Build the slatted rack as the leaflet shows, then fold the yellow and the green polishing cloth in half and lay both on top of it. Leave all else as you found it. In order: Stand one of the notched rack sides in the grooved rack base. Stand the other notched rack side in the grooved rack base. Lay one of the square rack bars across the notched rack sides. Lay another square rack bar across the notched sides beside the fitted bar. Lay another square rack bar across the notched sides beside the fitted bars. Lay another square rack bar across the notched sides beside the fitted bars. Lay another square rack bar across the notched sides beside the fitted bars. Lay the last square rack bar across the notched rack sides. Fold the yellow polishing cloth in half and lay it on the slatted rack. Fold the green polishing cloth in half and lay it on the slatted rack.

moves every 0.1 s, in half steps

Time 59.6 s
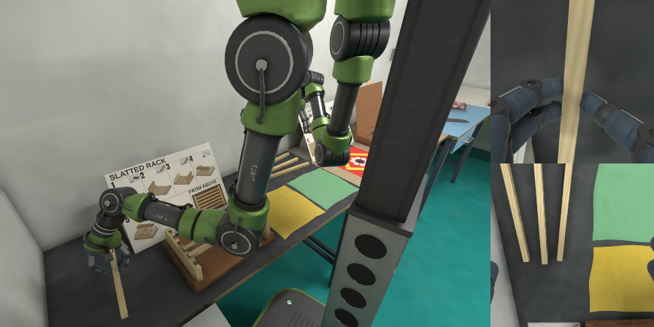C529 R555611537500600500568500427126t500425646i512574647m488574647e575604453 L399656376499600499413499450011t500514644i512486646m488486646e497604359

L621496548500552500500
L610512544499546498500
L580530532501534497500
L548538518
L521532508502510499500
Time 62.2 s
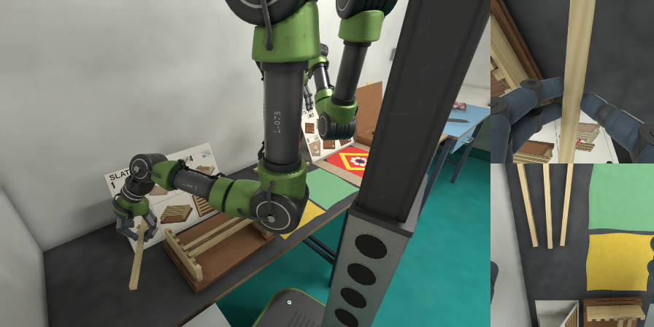C529 R555583537500600500568500427126t500425646i512574647m488574647e574577454 L419633384500600500403500478011t500514644i512486646m488486646e515577353

hold
hold
hold
L504498500500502500500
L527504505500512500500
L556510512500524500500
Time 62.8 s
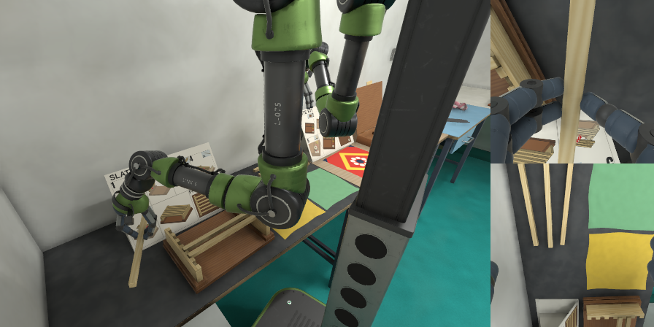C529 R555582537500600500568500427126t500425646i512574647m488574647e575575453 L419632385500600500402500479011t500514644i512486646m488486646e516575353

L596518522500542500500
L623524530500556500500
L644530536500564500500
L652532539502568499500
L654532540502570499500
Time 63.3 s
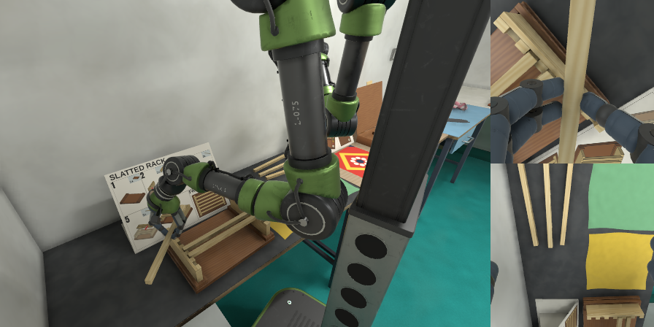C529 R555582537500600500568500427126t500425646i512574647m488574647e575575453 L442637391499600499401500513011t500514644i512486646m488486646e531571341

L654532540502572499500
L654532540502572499500
L654532540502572499500
L653532538501570497500
L646534537501566497500
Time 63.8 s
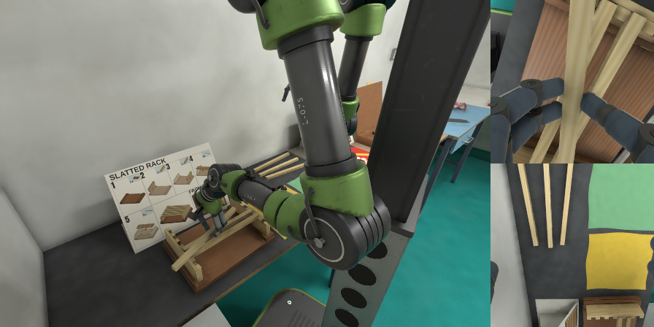C529 R555582537500600500568500427126t500425646i512574647m488574647e575575453 L471643399499600499418500557011t500514644i512486646m488486646e533565321

L618540528501552497500
L582542520501536497500
L546534510501520497500
hold
R502498499 L510508502502504499500
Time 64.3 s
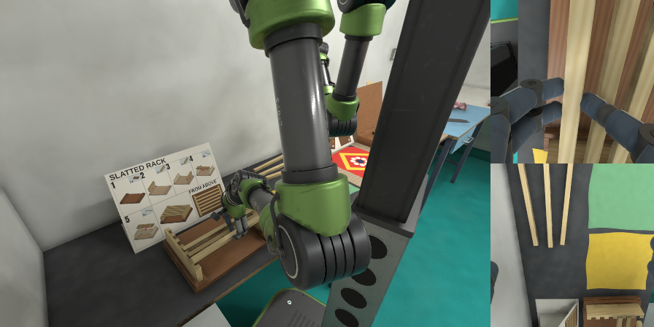C529 R555582537500600500568500427126t500425646i512574647m488574647e575575453 L487650403500600499435500576011t500514644i512486646m488486646e522563313

hold
hold
hold
hold
L499502503494500501500
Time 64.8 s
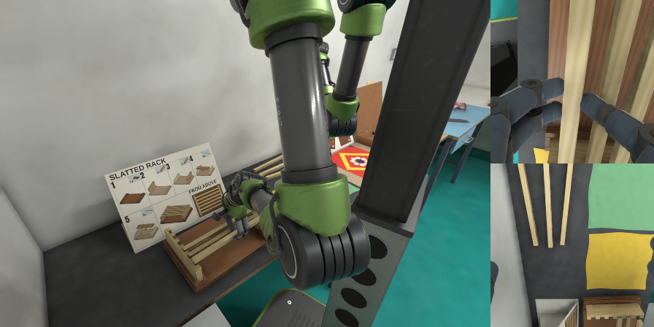C529 R555582537500600500568500427126t500425646i512574647m488574647e575575453 L487650403500600500435500576011t500514644i512486646m488486646e522563312

L498506505486500502500t500491497m500510496
L500510504486500502500
L501514502
L504514498496500500500
L504512500499500498500
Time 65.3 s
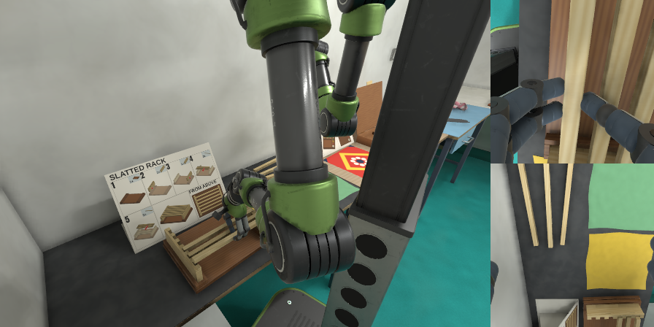C529 R555582537500600500568500427126t500425646i512574647m488574647e575575453 L487653403499600493435505576011t500515644i512486646m488487646e519565316

L506510504501502497500
L506510504503500497500
L503510501505500496500
L501510497505498496500
L498510496
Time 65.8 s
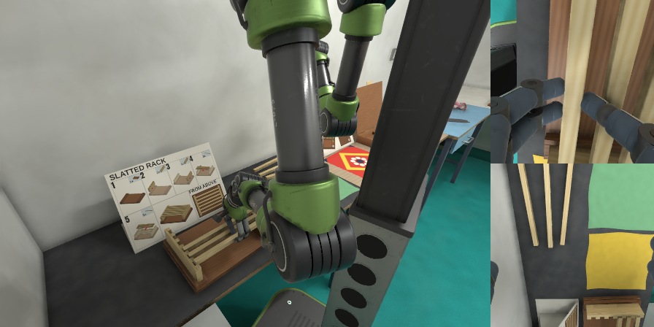C529 R555582537500600500568500427126t500425646i512574647m488574647e575575453 L488655404502600495435505576011t500515644i512487646m488487646e520566316

L499508498
L499504498502500499500
hold
hold
hold
Rt500501500i500499500m500499500 Lm500509497
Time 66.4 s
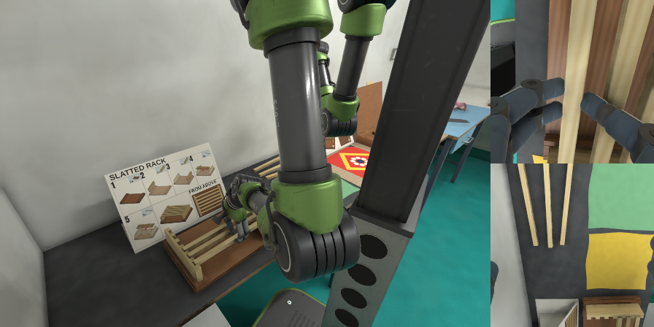C529 R555582537500600500568500427126t500425646i512574647m488574647e575575453 L488655404502600496435504576011t500515644i512487646m488487646e521565316

Rt500509500i500491500m500491500 Lt500496499i500504499m500504499
Rt500512500i500488500m500488500 Lt500501500i500499500m500499500
Rt500511500i500489500m500489500 Lt500502500i500498500m500499500
Rt500510499i500490499m500490499 Lt500503500i500498500m500498500
Rt500511500i500489500m500489500
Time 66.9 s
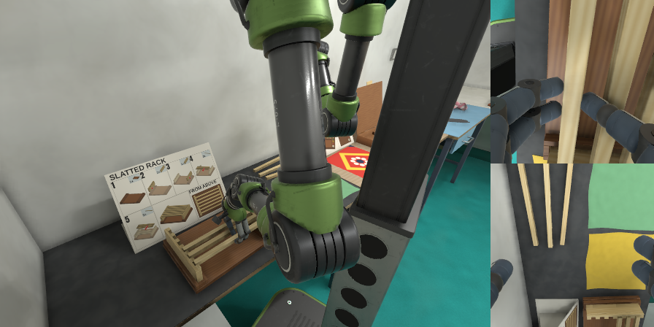C529 R555582537500600500568500427101t500440646i512558647m488558647e575575453 L488655404502600496435504576014t500515644i512484646m488484646e521565316

Rt500511500i500489500m500489500
Rt500512500i500488500m500488500 Lt500504501
Rt500511500i500489500m500489500
Rt500511500i500489500m500489500 Lt500505501
Rt500512500i500488500m500488500
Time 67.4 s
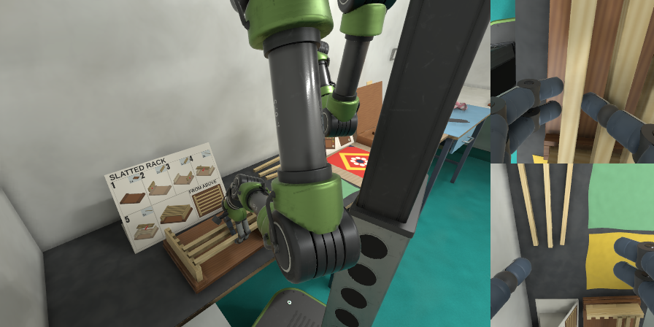C529 R555581537500600500568500427069t500457646i512542647m488542647e575575453 L488655404502600496435504576015t500516644i512484646m488484646e521565316

Rt500512500i500488500m500488500
Rt500512500i500488500m500488500 Lt500506502
Rt500512500i500488500m500488500
Rt500504499i500497499m500497499 Lt500506502
Rt500512497i500491498m500491498 Lt500506502
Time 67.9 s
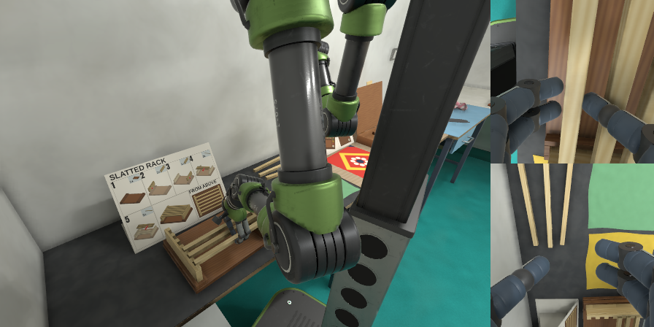C529 R555581537500600500568500427039t500471646i512528647m488528647e575575453 L488655404502600496435504576016t500516644i512484646m488484646e521565316

Rt500503499i500498499m500498499 Lt500507502
Rt500510498i500492499m500492499
Rt500499501i500499501m500499501
Rt500504500i500497500m500497500 Lt500507502
Rt500496502i500502501m500502501
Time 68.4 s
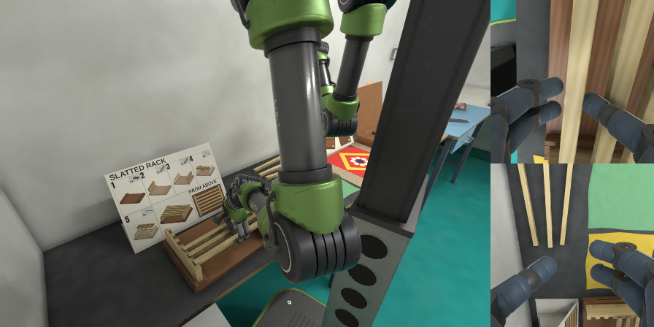C529 R555581537500600500568500427027t500478644i512523646m488523646e575575453 L488655403502600496435504576016t500517644i512484646m488484646e521565316

R498512501t500497501 L498488501t500508502
R496530502500502500500 L498468501
R495560502500504500500 L490440498500492500500
R493588503500506500500 L478418490500482500500
R493608503500508500500 L461402478500466500500t500499500i500499500m500499500
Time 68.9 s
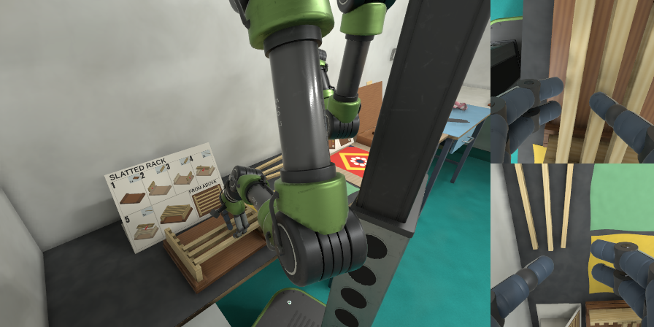C529 R554591537500600500566500425032t500475645i512524646m488524646e575575449 L486646403502600496431504573023t500524646i512484646m488484646e522564315

R494622501500510500500 L446392468501450502500t500496499i500498500m500498500
R494626501502510499500 L433388460502438504500
R493628503502510499500 L427386456502432504500i500498500m500498500
R493630503502508499500 L425386455502432504500t500499500
R491630504501508502500 L426388457502432504500
